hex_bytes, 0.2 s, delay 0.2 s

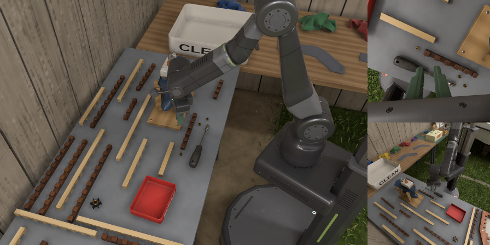R -13 941 867, 0 100 0, -24 0 97, 16. Base. Camera 1115, 0 74 67, 100 0 0

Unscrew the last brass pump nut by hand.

8A89D765C803804CBFDA9800800800
